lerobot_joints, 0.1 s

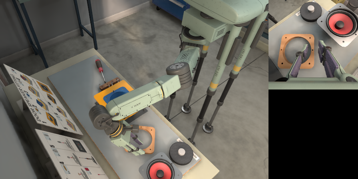R joints -36 110 114 52 79 114 -143, 778 241 64, -42 39 -82, 68 73 0, 33. Torso joints 607. Base. Camera 1057 568 921, -40 -52 -75, -79 61 0
{"j1.pos": -36.4, "j2.pos": 110.4, "j3.pos": 113.9, "j4.pos": 52.0, "j5.pos": 79.3, "j6.pos": 114.3, "j7.pos": -143.1, "grip.pos": 27, "t1.pos": 606.7, "forward.pos": 0.0, "left.pos": 0.0, "turn_left.pos": 0.0}

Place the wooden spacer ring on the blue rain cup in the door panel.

{"j1.pos": -36.4, "j2.pos": 110.2, "j3.pos": 113.9, "j4.pos": 52.2, "j5.pos": 79.4, "j6.pos": 114.0, "j7.pos": -143.4, "grip.pos": 27, "t1.pos": 606.7, "forward.pos": -0.1, "left.pos": -0.1, "turn_left.pos": 0.0}
